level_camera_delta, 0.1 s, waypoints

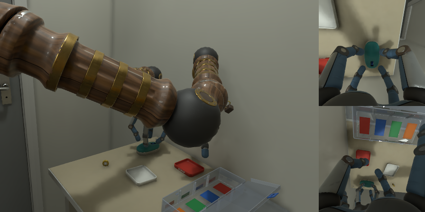R 158 394 857, 0 100 1, -100 0 -6, 33, tips 0 -26 178, 146 0 157, 0 26 179, -146 0 157. L -13 502 1054, 0 100 1, -99 0 14, 67, tips 0 43 179, 44 0 179, 0 -43 179, -43 0 179. Camera 1366, 2 31 95, 100 -7 0

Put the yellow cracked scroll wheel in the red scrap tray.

R500501501499500500499i499500501m500500500r500500500 L500500500499499501465t500482500i481500500m500520500r520500500
